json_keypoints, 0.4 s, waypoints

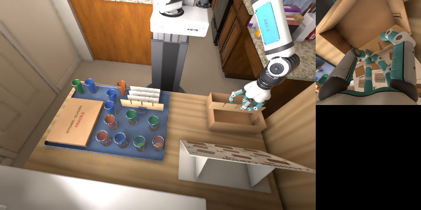R 535 422 976, 0 -1 -100, 100 2 0, 4, tips 0 -5 145, 55 -18 147, 7 10 145, -7 10 145, -55 -18 147. Base. Camera 986 47 1552, -56 -6 -83, -14 99 2
{"arm": {"points": [535.9, 422.8, 1096.0, 523.5, 421.5, 976.1, 547.2, 421.9, 976.0], "thumb": [0.0, -5.4, 144.8], "index": [54.6, -17.9, 146.9], "middle": [6.7, 9.9, 145.5], "ring": [-6.9, 10.0, 145.4], "little": [-54.7, -17.9, 146.9]}, "base": [0.0, 0.0, 0.000]}

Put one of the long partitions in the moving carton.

{"arm": {"points": [534.8, 456.5, 1095.6, 524.4, 456.0, 975.7, 544.4, 456.4, 975.6], "thumb": [0.0, 3.9, 138.8], "index": [54.7, -17.7, 146.6], "middle": [3.2, 4.4, 142.1], "ring": [-3.3, 4.7, 142.1], "little": [-54.7, -17.7, 146.6]}}
